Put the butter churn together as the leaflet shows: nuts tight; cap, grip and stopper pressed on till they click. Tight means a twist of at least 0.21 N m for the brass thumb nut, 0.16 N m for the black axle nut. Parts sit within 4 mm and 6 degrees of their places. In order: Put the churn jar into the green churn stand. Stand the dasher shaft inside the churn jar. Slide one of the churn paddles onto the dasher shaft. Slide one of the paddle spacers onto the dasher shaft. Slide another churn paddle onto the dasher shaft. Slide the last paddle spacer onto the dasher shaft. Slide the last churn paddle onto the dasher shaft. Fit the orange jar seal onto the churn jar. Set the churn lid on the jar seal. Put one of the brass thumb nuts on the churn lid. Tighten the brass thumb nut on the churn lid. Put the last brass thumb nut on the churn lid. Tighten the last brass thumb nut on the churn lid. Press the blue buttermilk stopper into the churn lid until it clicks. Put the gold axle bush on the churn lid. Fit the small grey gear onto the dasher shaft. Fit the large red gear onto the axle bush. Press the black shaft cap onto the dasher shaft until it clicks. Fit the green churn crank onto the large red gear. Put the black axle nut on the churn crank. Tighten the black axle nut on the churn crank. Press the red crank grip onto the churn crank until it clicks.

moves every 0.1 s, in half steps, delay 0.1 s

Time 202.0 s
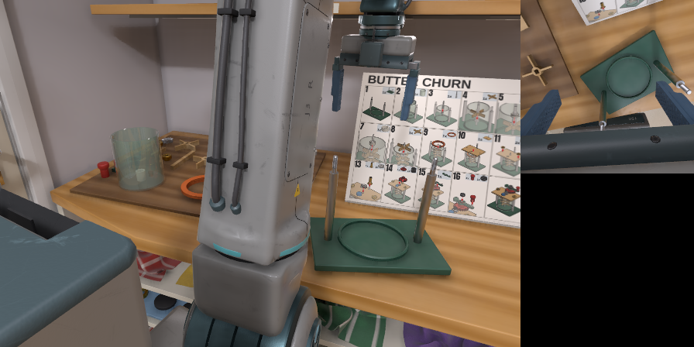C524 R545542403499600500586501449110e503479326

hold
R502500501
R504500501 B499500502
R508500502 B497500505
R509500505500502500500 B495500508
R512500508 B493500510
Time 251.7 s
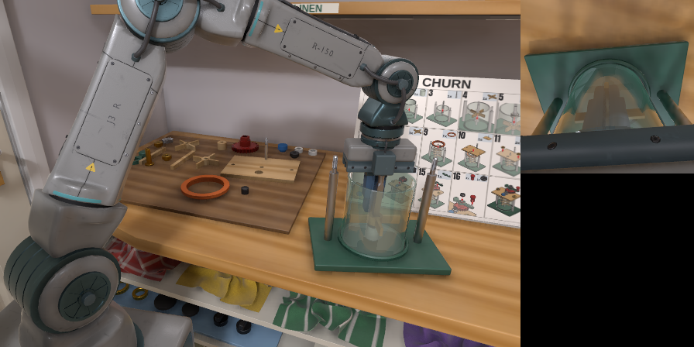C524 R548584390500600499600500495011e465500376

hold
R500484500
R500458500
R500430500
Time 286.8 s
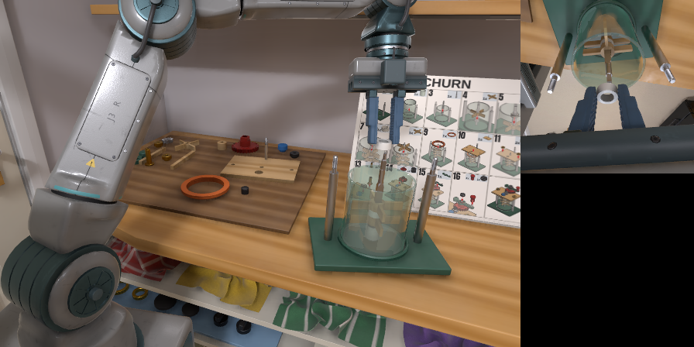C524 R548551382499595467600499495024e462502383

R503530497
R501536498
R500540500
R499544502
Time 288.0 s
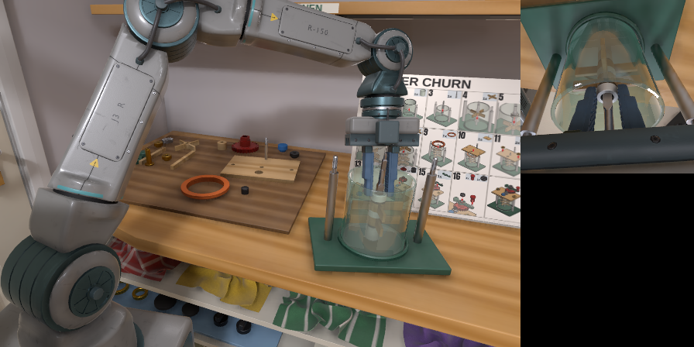C524 R548573382499594467600499494024e463504386

R500500500
hold
R500500500500500500514
R500500500500500500506
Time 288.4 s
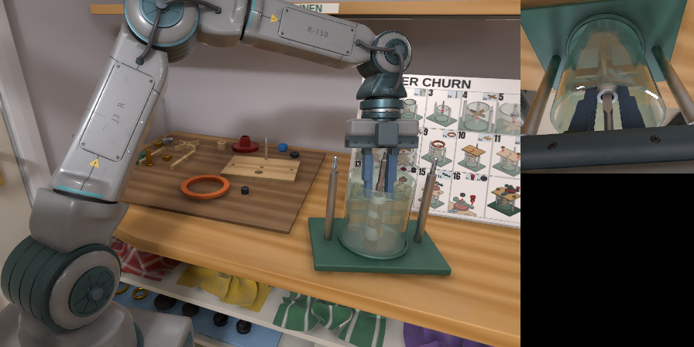C524 R548573382499594467600499494028e463504386

hold
hold
R500496500
R500472500e497500501
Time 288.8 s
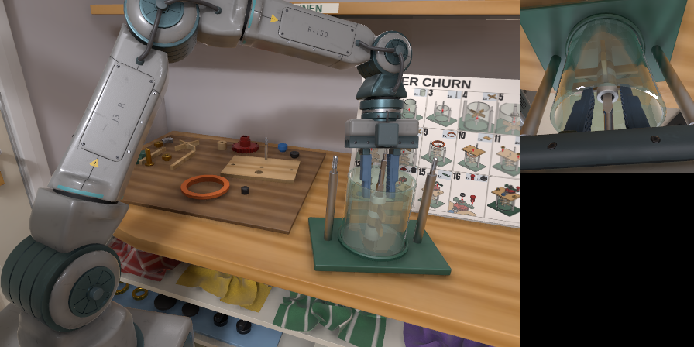C524 R548573382499594467600499494030e463504386

R500446500
R500424500
R501412498
R498406499500502500500
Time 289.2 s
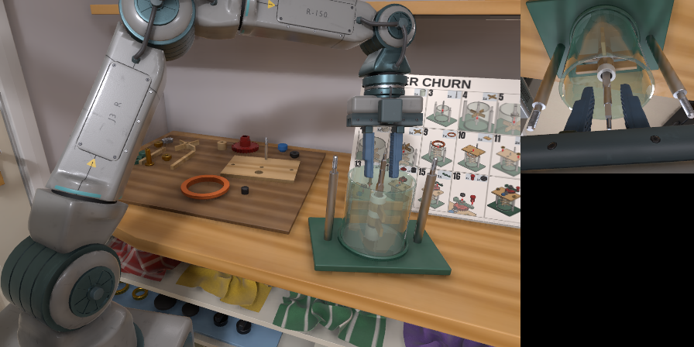C524 R548557382499595467600499495030e462502384

R494410506502504501489
R473424518502506501500
R451446534504510501500
R429474548504512499500
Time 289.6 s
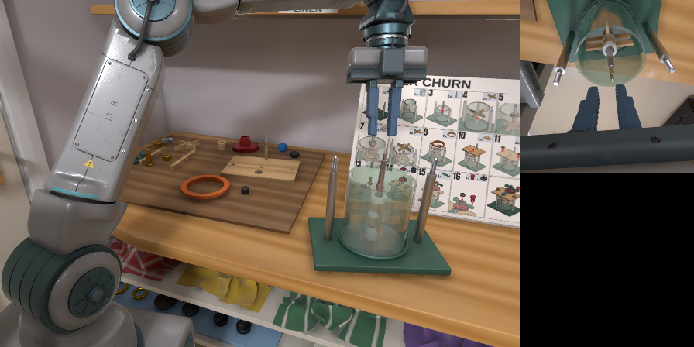C524 R543543386498595469600499490019e460500382

R422498552504512499500e444478492
R420516552504512499500e440478489
R422524550506512500500
R424532547506512500500
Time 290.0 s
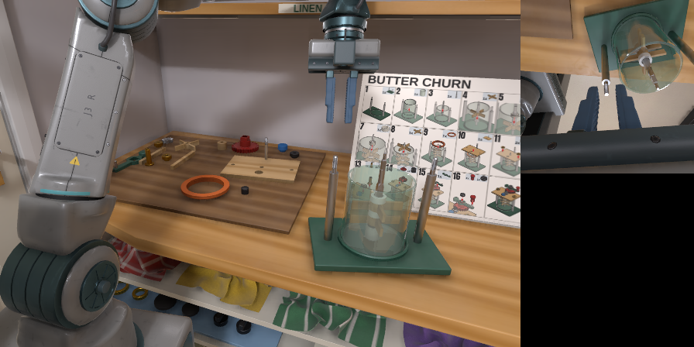C524 R527545397496596473598499482019e448495379

R424538545506512500500
R424544545504512499500
R427546543504510499500
R427548543506510500500
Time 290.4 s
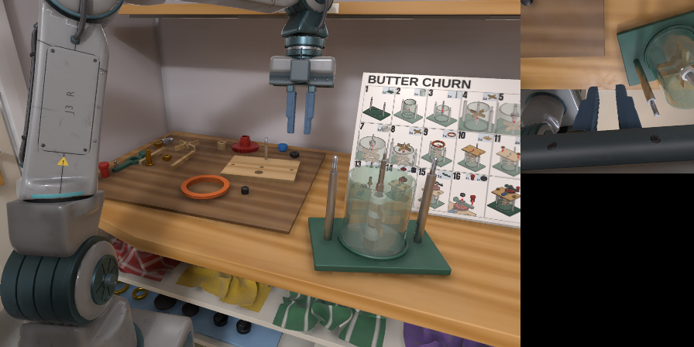C524 R511554406495597476597499474019e440492372

R429550542506512500500
R431552543506512500500
R433554545504512499500
R434554548504512499500
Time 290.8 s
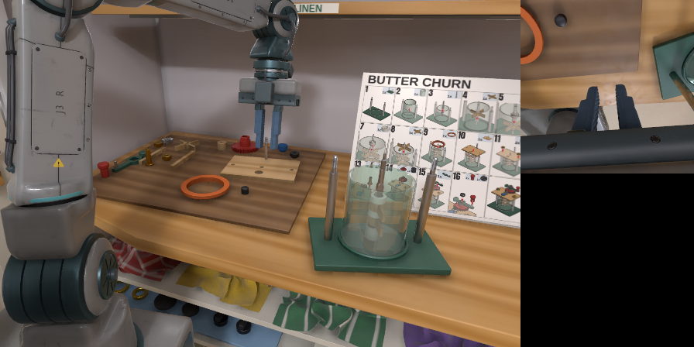C524 R497564414493598480594499466019e436491369

R438554549504512499500
R440552554507510498500e479504518
R443550559505510497500
R443546565505512497500
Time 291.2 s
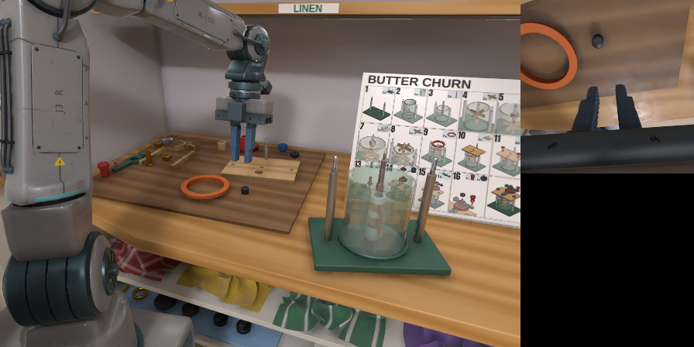C524 R484575425493598484591499458019e432491372

R448542569505512497500
R450534574507512498500
R453528579507512498500
R456524584505510497500
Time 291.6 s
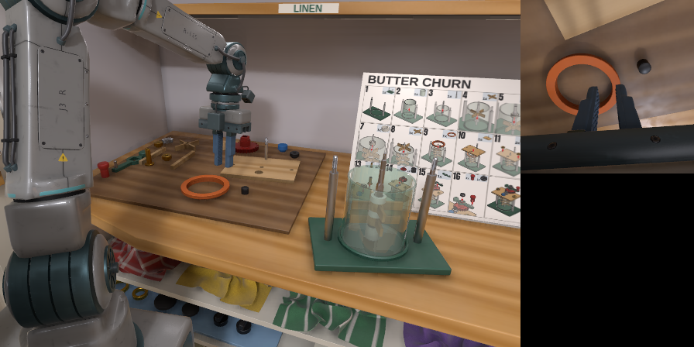C524 R473583440494599488587499450019e428495381

R459518586505510497500
R461514588505512497500
R463510589505512497500
R464508591505512497500
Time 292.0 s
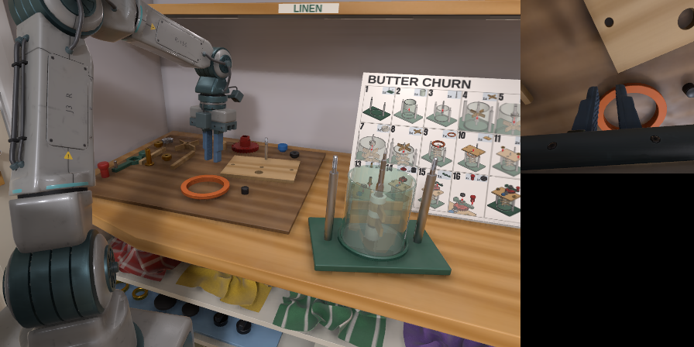C524 R465586458495599491583499444019e423501393

R466506592505512497500e479540556
R468504591505512497500e481544557
R466502590505510497500e486546554
R468500591505510497500e491548554
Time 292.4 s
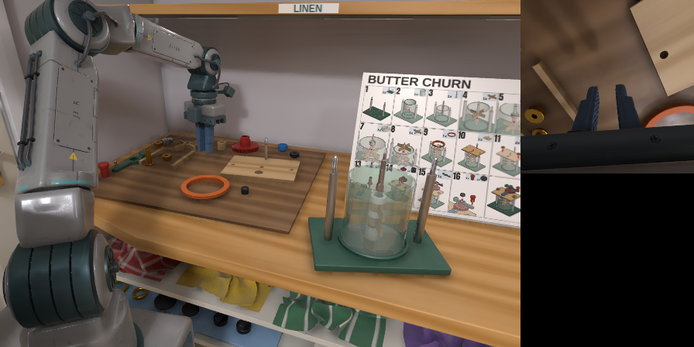C524 R458587477496600494578499437019e420510405

R470500591505512497500
R468500593506512496500
R470500591506512496500
R470500591505512497500
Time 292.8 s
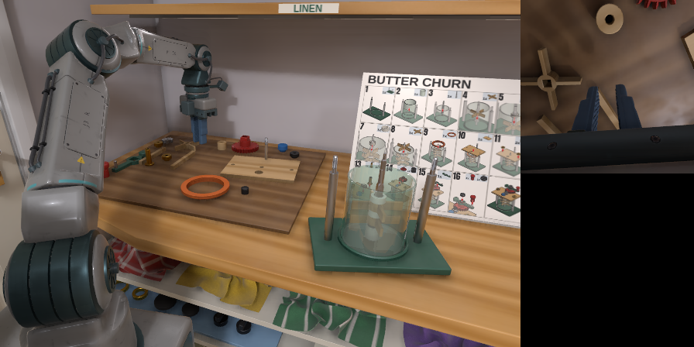C524 R451587498499600498571499430019e420521416

R473502588505510497500
R476502572503508497500
R483500551503506499500
R491500529
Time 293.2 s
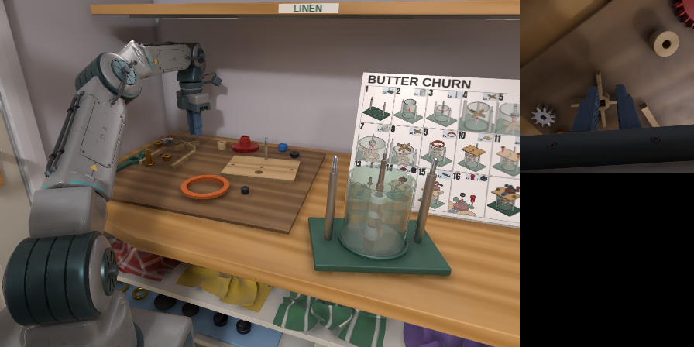C524 R446587511500600499567499426019e425535426

R497500510502502501500
hold
hold
R502502501
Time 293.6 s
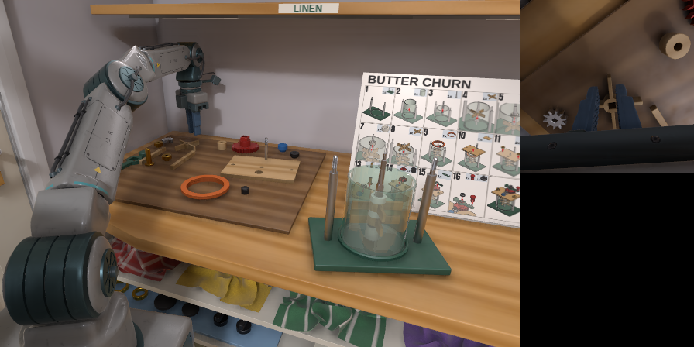C524 R446587512500600500567500426019e425537427

hold
hold
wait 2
R503520497500498500500
R504538493
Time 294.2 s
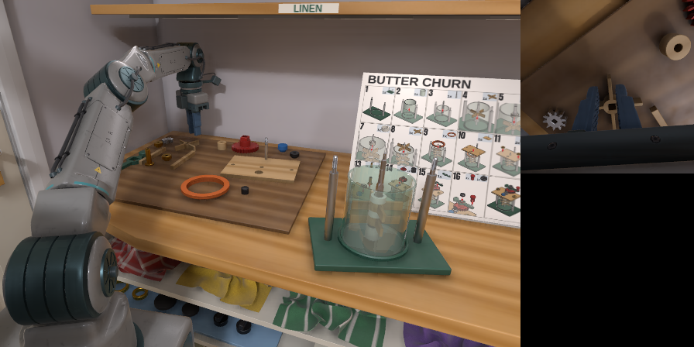C524 R446588512500600500567500426019e425536427

R502542494500498500500
R499530497
R500516500
R500506500
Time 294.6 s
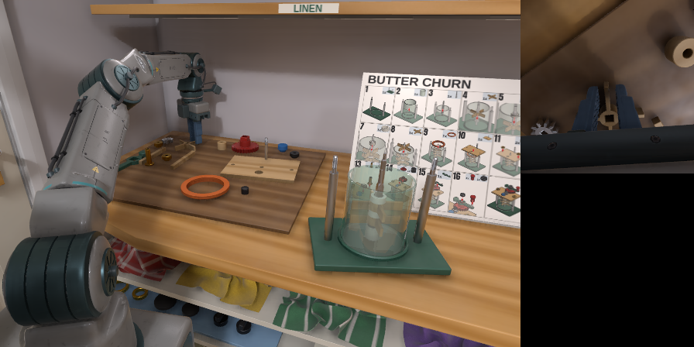C524 R447595511500600500568500427019e423536427

hold
R501500498500500500481
hold
hold
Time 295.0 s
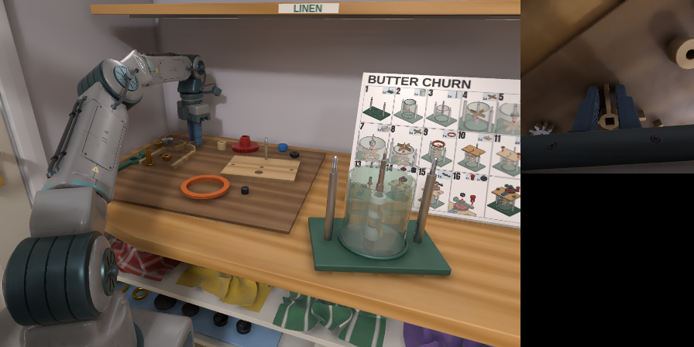C524 R447595511500600500568500427004e423536427

hold
R500492500
R500478500
R500468500
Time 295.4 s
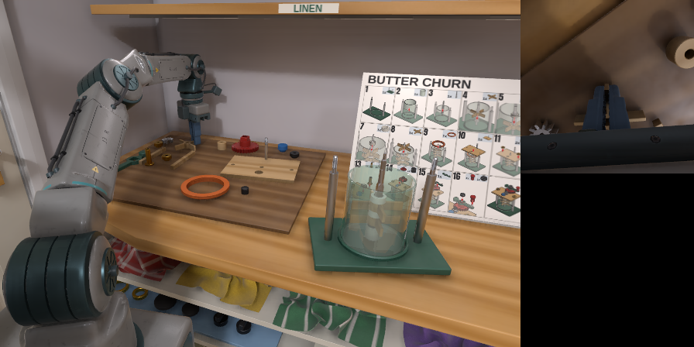C524 R447594511500600500568500427004e423536426

R500468500
R500478500
R500490500
hold
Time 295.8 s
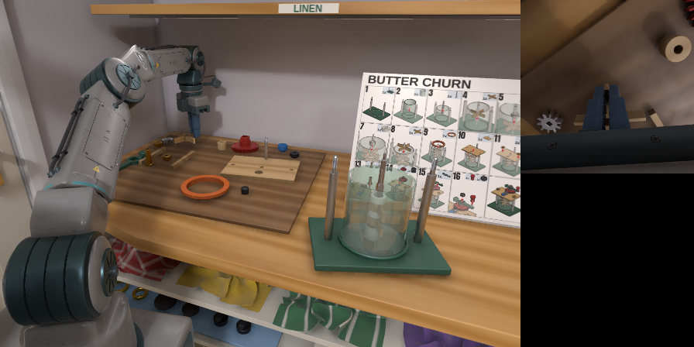C524 R447589511500600500568500427004e424535426

hold
hold
hold
R500498500
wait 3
R503494472500496500500
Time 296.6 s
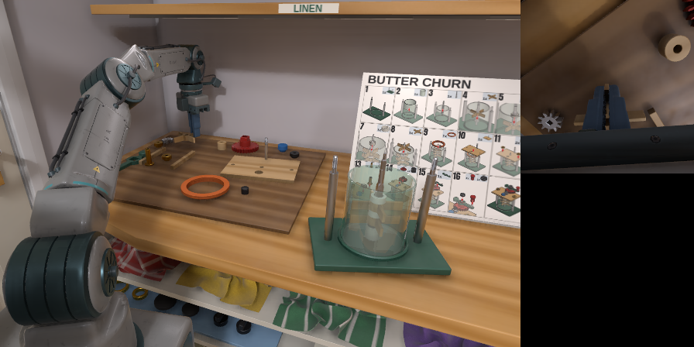C524 R447589511500600500568500427004e425535426

R509488440500492500500e459432451
R513482408502488501500
R518486392500486500500
R524490382498486499500
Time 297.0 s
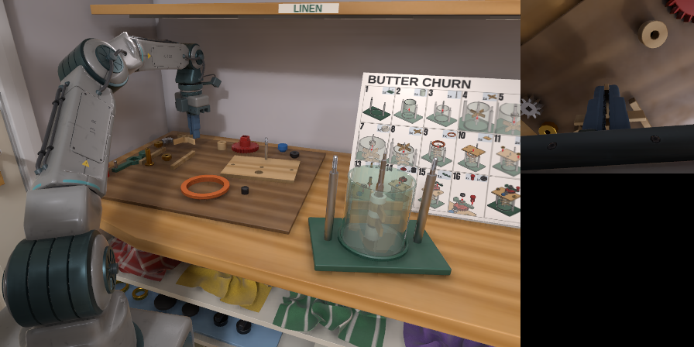C524 R448587498500600501572501431004e417518413

R528490381498484499500
R534490385498484499500
R537488386498484499500
R542484390498486499500
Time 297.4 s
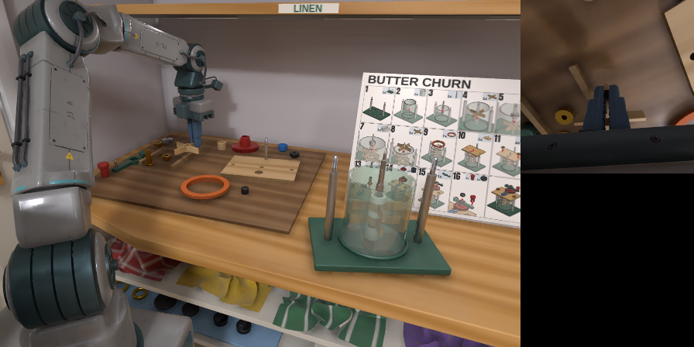C524 R454585474500600501580501439004e418503395

R548482392498486499500e523452417
R555478396498484499500e529460419
R558474399498484499500e535464419
R563468403498484499500e538468422
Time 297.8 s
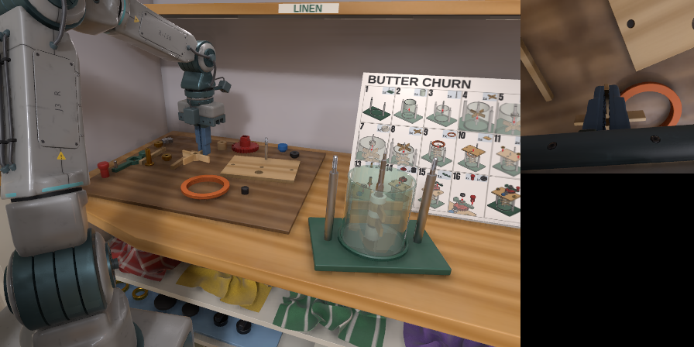C524 R464581452500600501586500449004e424493377

R568464409500486500500
R572462414500486500500
R575458417498486499500
R578456422498484499500
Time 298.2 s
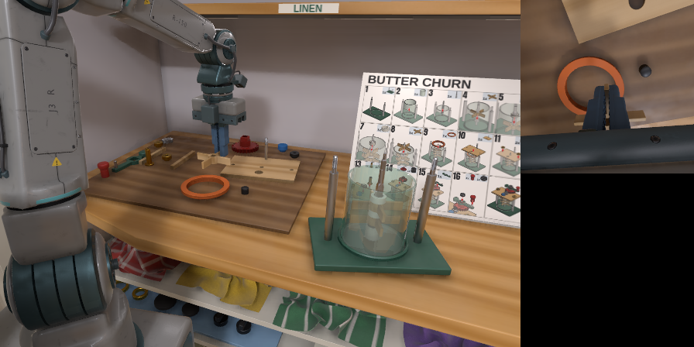C524 R479574434500600501591500458004e432489362

R581452427498484499500
R584450431498484499500
R586450436498486499500
R589450439500486500500
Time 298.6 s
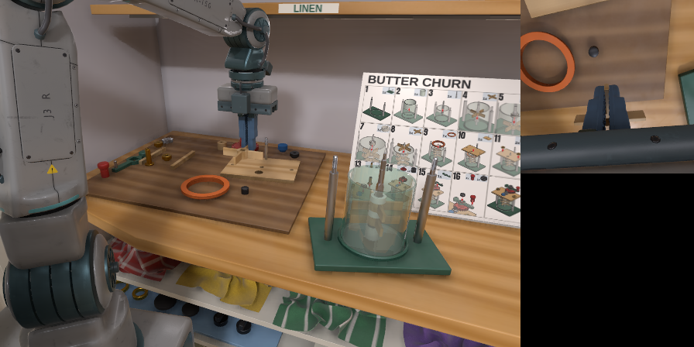C524 R495564419500600501595500469004e436488356

R591450441500486500500
R591450446498484499500
R595454449498484499500
R596458450498484499500
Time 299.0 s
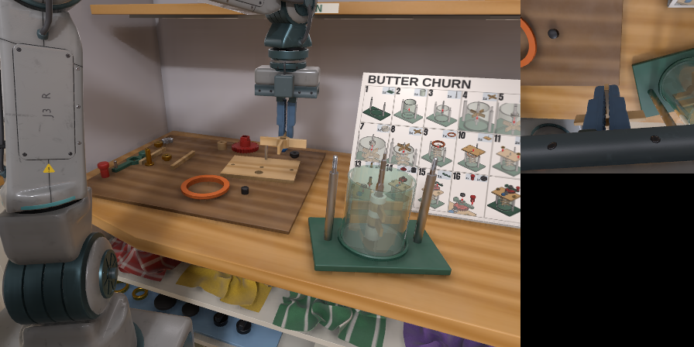C524 R514553407500600501598500480004e439490364

R599464448500484500500
R599478448500486500500e562528560
R593492453500486500500e568530550
R573506463500488500500e557526531
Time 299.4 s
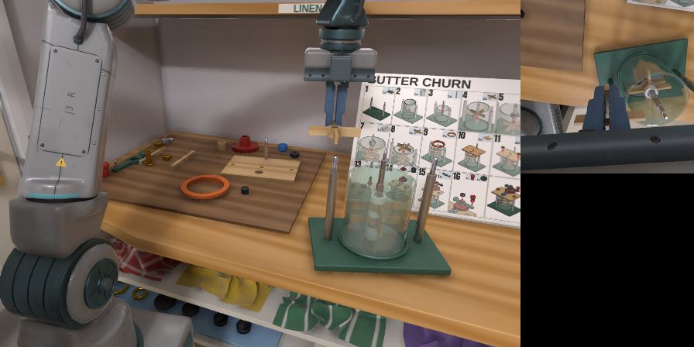C524 R537547396499600500600501491004e452495376

R549510472501492498500
R524508485
hold
hold
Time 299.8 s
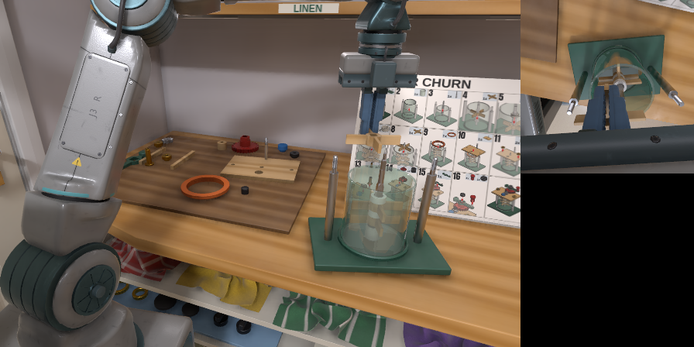C524 R544549392500600501600500495004e457497378

R500500500
R503502499
R515506494498500499500
R527512488
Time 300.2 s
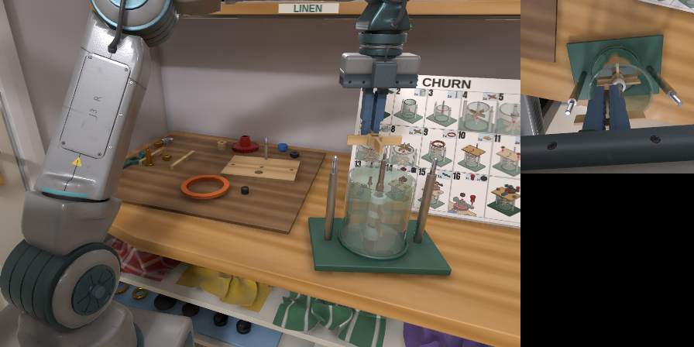C524 R544549392500600501600500495004e458498379

R527520490
R515526494
R504530499
R500534500
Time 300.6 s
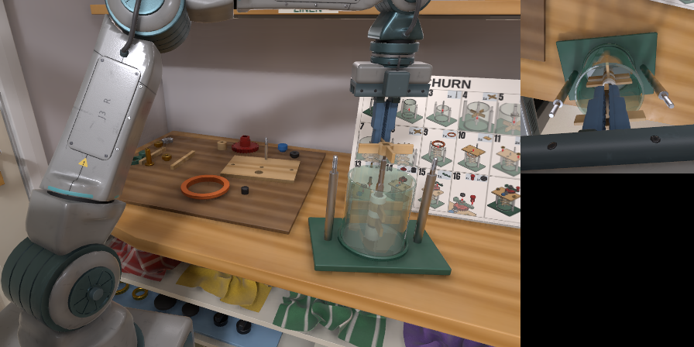C524 R548553390500600500600500495004e461500380

R500540500
R498544499
R499542502
R499538502e502508513
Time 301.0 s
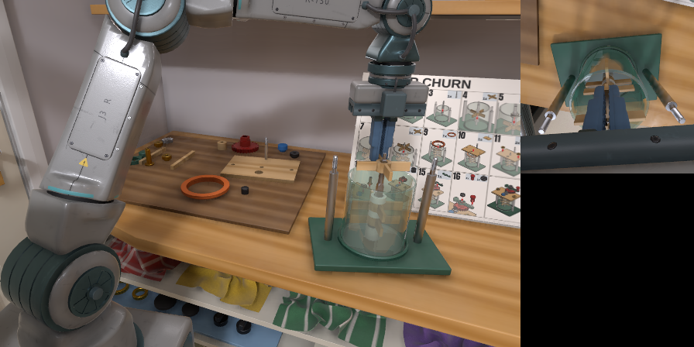C524 R548562390500600500600500495004e461500381

R500532500e502508513
R500528500e503504509
R501526498
R500524500
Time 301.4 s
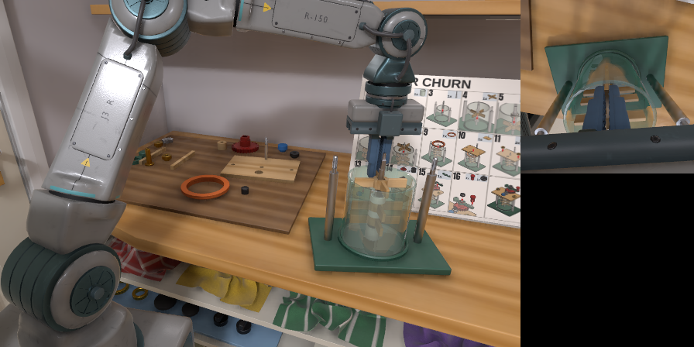C524 R548568390500600500600500495004e461501383

R500514500
R500504500
hold
hold
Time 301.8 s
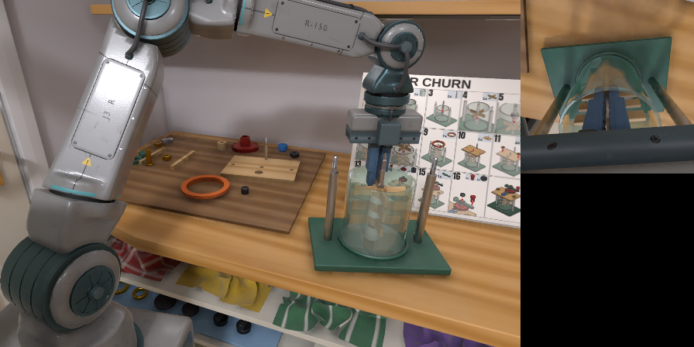C524 R548571390500600500600500495004e461501383

R500500500499500502514
R500500500499500502506
hold
hold
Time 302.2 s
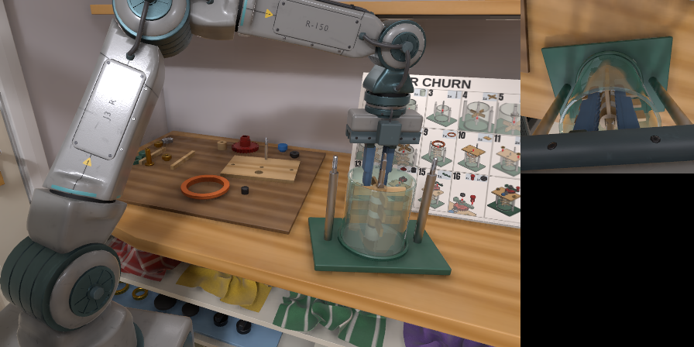C524 R548571390499600500600501495010e461501383

hold
hold
R500484500
R500458500
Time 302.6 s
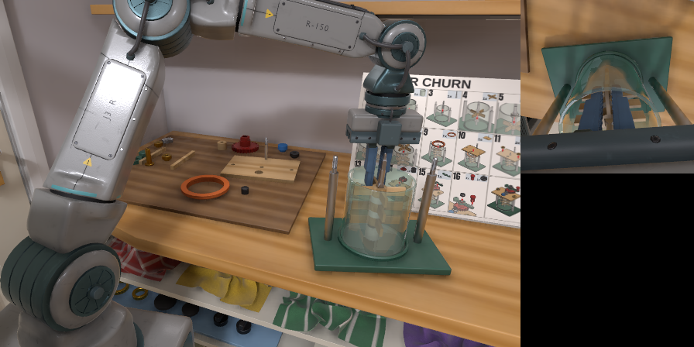C524 R548569390500600500600500495010e461501383

R498434499
R496420501
R484424510500500500516
R466438520
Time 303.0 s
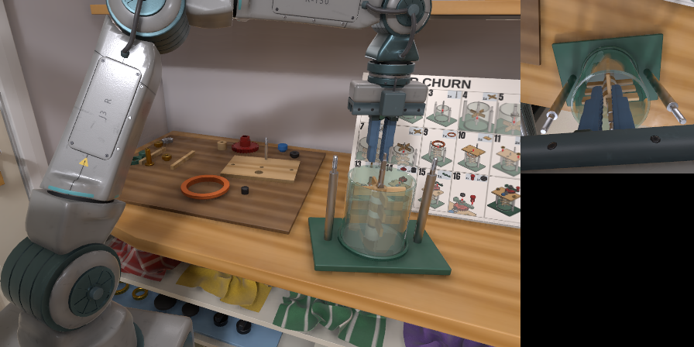C524 R547555391500600500600500495020e460499380

R446462531
R436482536e446480484
R433502539
R434514540
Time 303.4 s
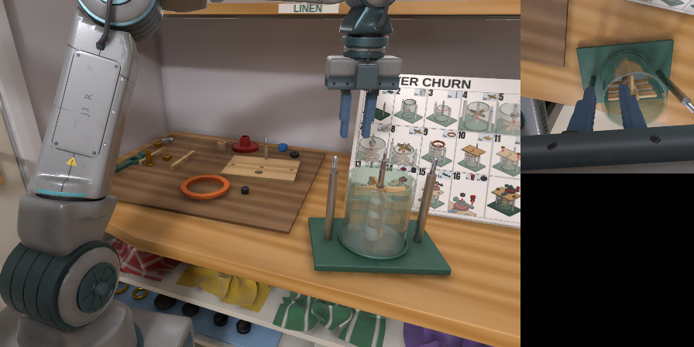C524 R535550398500600500600500495026e450495376

R435522538500498500500
R438528536
R439534537
R440536535
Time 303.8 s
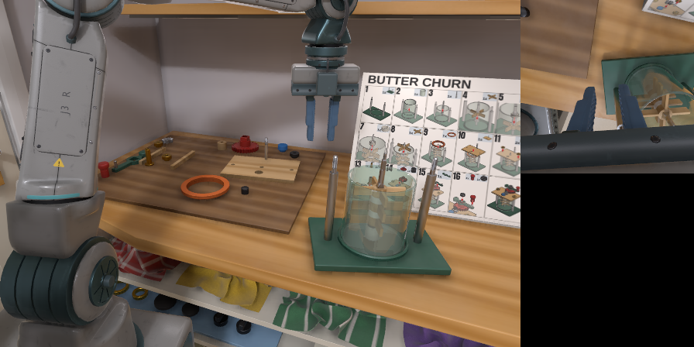C524 R522556405500600500600500495026e441491370

R440538535
R440538535
R442540536
R444540536
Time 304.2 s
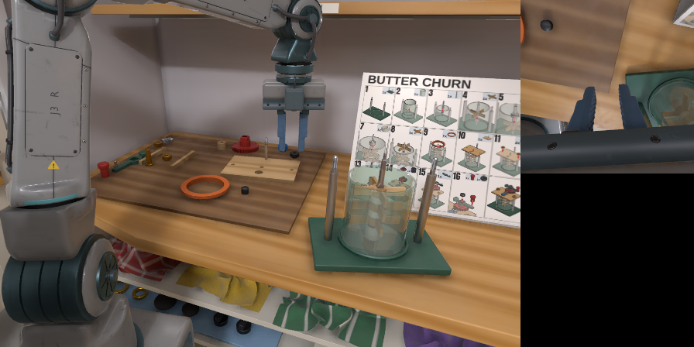C524 R508565413500600499600500495026e437490365

R444540536
R443540538e485498499
R444540536e484500503
R444540536e485500506
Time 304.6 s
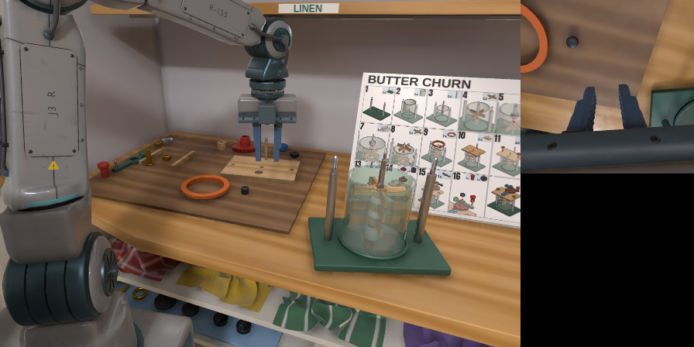C524 R498572420500600499600500495026e435489364

R444540536
R443540538
R443540540
R443540538
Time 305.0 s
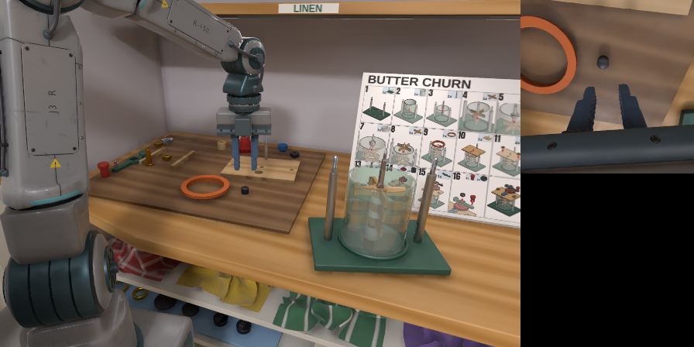C524 R485582429500600499600500495026e432490367

R449536534
R458532531502498501500
R472522520
hold
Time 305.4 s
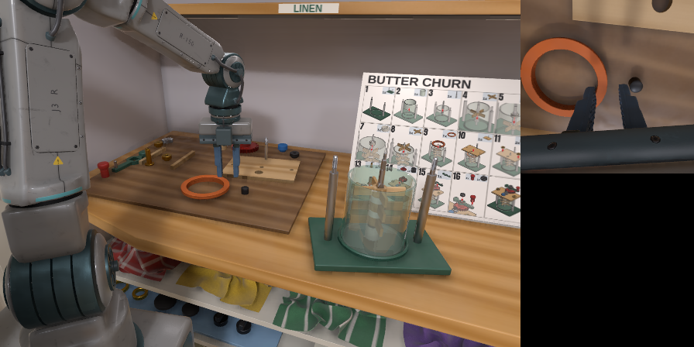C524 R477587434500600500600500496026e429491371

R497502501
hold
hold
R501518503
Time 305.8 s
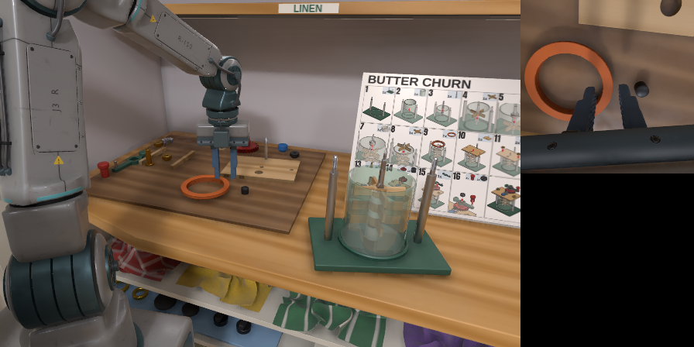C524 R477588434500600500600500496026e429491371

R503536503
R501540503
R500530500
hold
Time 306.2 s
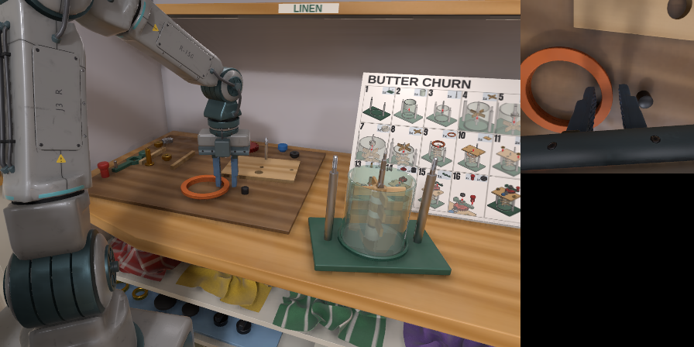C524 R477595434500600500600500496026e429492375

R500506500
R500500500
R500500500501502498474
hold
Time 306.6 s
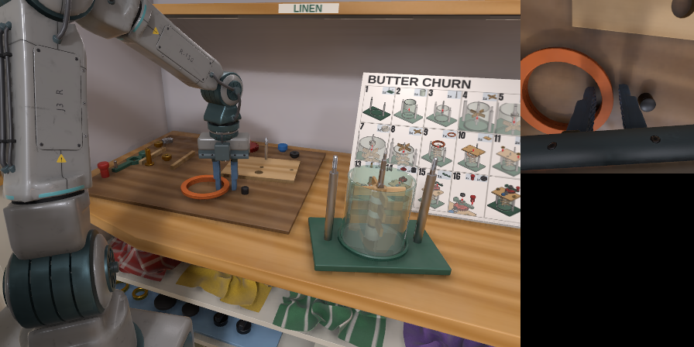C524 R477595435500600500600500496022e429493376

R500500500500500500500
hold
R500492500
R500478500
